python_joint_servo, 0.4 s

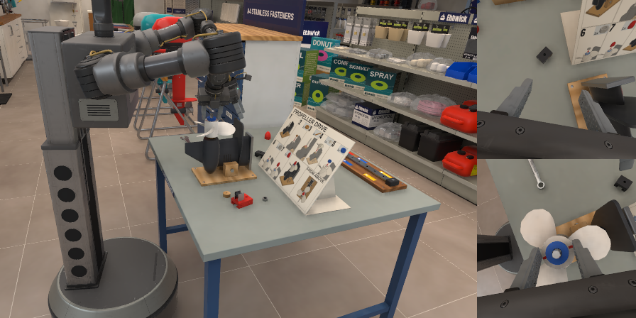R joints 106 23 -97 123 -57 8 -79, 421 -24 260, -2 42 -91, 100 6 1, 48. L joints 112 23 -117 113 -60 -12 -15, 568 148 220, 41 -9 -91, -22 -98 0, 72. Torso joints 691. Base. Camera 299 -1324 676, 16 90 -41, 99 -15 6
right.servo_j([1.857, 0.399, -1.689, 2.142, -0.988, 0.143, -1.379])
right.gripper.move(0.048)
left.servo_j([1.958, 0.410, -2.034, 1.976, -1.045, -0.211, -0.266])
left.gripper.move(0.072)
torso.move(0.691)
base.move(0.000, 0.000, 0.000)

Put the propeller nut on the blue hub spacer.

right.servo_j([1.887, 0.429, -1.675, 2.136, -1.006, 0.201, -1.368])
